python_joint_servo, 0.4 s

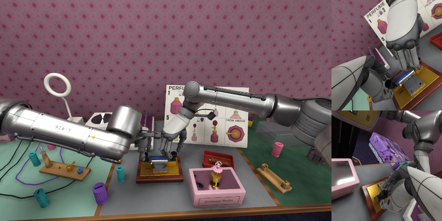R joints 86 48 -70 93 128 -74 -64, 600 -58 893, 1 2 -100, -54 84 1, 32, tips 15 26 134, 26 74 135, 7 75 135, -11 43 71. L joints 97 53 -95 128 54 -70 99, 599 56 891, -1 -1 -100, -99 12 1, 32, tips 15 -26 134, 26 -74 135, 7 -75 135, -11 -43 71. Torso joints 570. Base. Camera 148 -4 1300, 89 -4 -45, -5 -100 0
right.servo_j([1.501, 0.832, -1.220, 1.622, 2.231, -1.289, -1.120])
right.gripper.move(0.032)
right.move_thumb(0.015, 0.026, 0.134)
right.move_index(0.026, 0.074, 0.135)
right.move_middle(0.007, 0.075, 0.135)
right.move_ring(-0.011, 0.043, 0.071)
left.servo_j([1.692, 0.933, -1.652, 2.235, 0.947, -1.215, 1.730])
left.gripper.move(0.032)
left.move_thumb(0.015, -0.026, 0.134)
left.move_index(0.026, -0.074, 0.135)
left.move_middle(0.007, -0.075, 0.135)
left.move_ring(-0.011, -0.043, 0.071)
torso.move(0.570)
base.move(0.000, 0.000, 0.000)

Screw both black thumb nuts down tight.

right.servo_j([1.546, 0.640, -1.217, 1.378, 2.275, -1.722, -1.654])
right.move_thumb(0.014, 0.026, 0.134)
right.move_middle(0.007, 0.074, 0.135)
right.move_ring(-0.011, 0.044, 0.071)
left.servo_j([1.751, 0.754, -1.633, 2.154, 1.168, -1.614, 2.290])
left.move_thumb(0.014, -0.026, 0.134)
left.move_middle(0.007, -0.074, 0.135)
left.move_ring(-0.011, -0.044, 0.071)
